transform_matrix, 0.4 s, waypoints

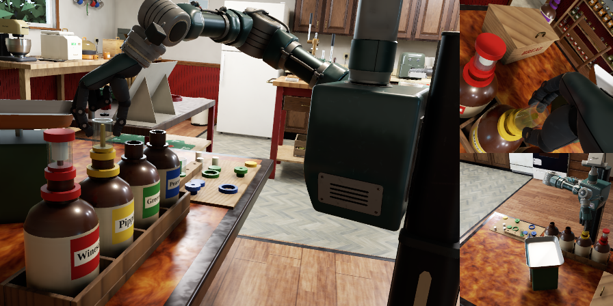R 453 229 1035, -1 1 -100, 74 67 0, 30, tips 15 24 125, 24 69 126, 6 68 125, -10 43 56, -22 42 51. Base. Camera -111 764 1202, 47 -84 -25, -86 -50 7
matrix: -0.674 0.739 -0.010 0.453 0.739 0.674 0.011 0.229 0.015 0.000 -1.000 1.035; gripper: 0.030; thumb: 0.015 0.024 0.125; index: 0.024 0.069 0.126; middle: 0.006 0.068 0.125; ring: -0.010 0.043 0.056; little: -0.022 0.042 0.051
base: 0.000 0.000 0.000

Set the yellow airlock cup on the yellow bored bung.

matrix: -0.674 0.738 -0.010 0.453 0.738 0.674 0.010 0.229 0.014 -0.001 -1.000 1.034; gripper: 0.036; thumb: 0.015 0.021 0.125; index: 0.024 0.073 0.126; middle: 0.006 0.072 0.126; ring: -0.011 0.043 0.055; little: -0.021 0.041 0.051
